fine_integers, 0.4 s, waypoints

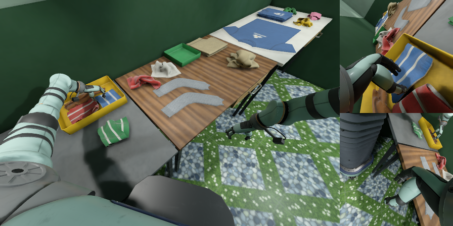R 423 -209 853, 0 -24 -97, 2 97 -24, 53, tips 13 7 104, 18 72 106, 3 72 105. L 517 571 830, 6 0 -100, -83 56 -5, 34, tips 8 -7 104, 18 -55 106, 4 -53 106. Base. Head 14 49. Camera 121 21 1382, 56 16 -81, 25 -97 -2
42265,-20893,85343,-258,-31161,3786,5285,1255,658,10427,1772,7194,10551,321,7212,10513,51725,57083,82985,-14533,27233,-490,3443,788,-652,10394,1807,-5460,10571,385,-5251,10562,0,0,0,2497,8484

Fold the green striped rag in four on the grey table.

42246,-20911,85343,-261,-31173,3774,5301,1259,648,10426,1766,7245,10544,325,7232,10516,49918,55671,89135,-14591,27307,-410,3489,798,-636,10468,1818,-5484,10587,388,-5259,10559,-1,1,-4,2478,8480
